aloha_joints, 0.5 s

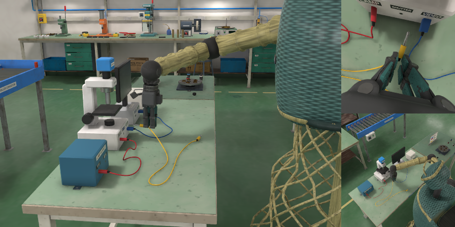R joints 71 34 93 105 -109 -85 70, 699 -43 86, 5 1 -100, 2 -100 -1, 11. Torso joints 753. Base. Camera 264 1352 598, 23 -92 -31, -97 -24 -1
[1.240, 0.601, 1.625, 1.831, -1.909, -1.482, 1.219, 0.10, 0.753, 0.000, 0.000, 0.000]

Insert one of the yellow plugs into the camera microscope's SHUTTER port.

[1.267, 0.552, 1.616, 1.712, -1.831, -1.501, 1.041, 0.00, 0.753, 0.000, 0.000, 0.000]
